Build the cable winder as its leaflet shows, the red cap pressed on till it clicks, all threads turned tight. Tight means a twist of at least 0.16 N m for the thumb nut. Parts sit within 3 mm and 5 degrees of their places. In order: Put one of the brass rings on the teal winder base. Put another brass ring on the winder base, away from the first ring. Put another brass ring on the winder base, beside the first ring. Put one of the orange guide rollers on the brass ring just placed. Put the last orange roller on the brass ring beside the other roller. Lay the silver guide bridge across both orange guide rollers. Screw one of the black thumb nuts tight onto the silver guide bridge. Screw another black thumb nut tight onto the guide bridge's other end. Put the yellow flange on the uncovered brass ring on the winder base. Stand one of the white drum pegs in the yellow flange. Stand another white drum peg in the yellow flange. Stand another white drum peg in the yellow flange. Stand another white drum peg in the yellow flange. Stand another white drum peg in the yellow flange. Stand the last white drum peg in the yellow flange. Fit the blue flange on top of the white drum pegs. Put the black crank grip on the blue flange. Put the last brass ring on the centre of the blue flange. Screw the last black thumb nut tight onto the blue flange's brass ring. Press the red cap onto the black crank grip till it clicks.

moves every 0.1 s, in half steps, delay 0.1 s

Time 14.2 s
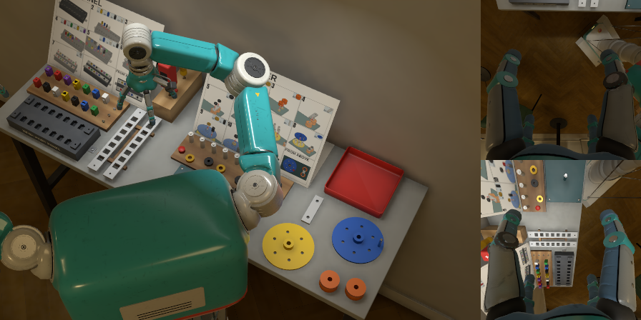C555 R448829524500600501402500480126t500427623i572500623m500572623r428500623e515806521 L349800508499600500598501519126t500573623i573500623m500427623r427500623e324781450

L504498500 B497515427
R500498498 B497512426
B498510421
B498507423
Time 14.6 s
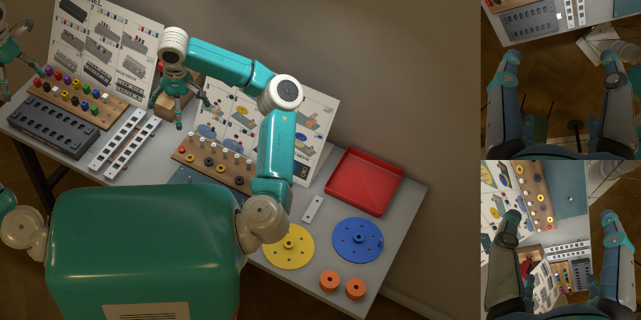C555 R470829520500600501400500503126t500427623i572500623m500572623r428500623e534806502 L370800526499600500600501497126t500573623i573500623m500427623r427500623e331781476

B499505426
B500502429
B501500434
L502498499 B501498439
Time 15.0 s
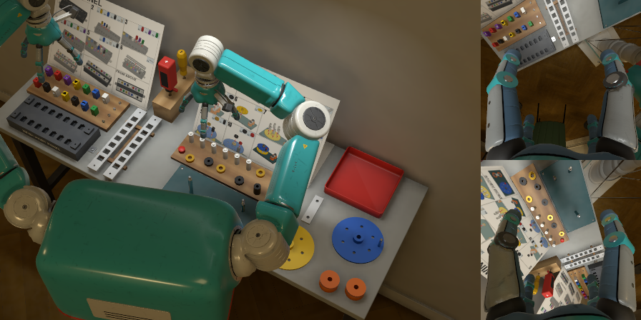C555 R488829513500600501403500523126t500427623i572500623m500572623r428500623e547806482 L391800539499600500597501476126t500573623i573500623m500427623r427500623e343781498

B501496446
B501494457
B501492466
B500490476
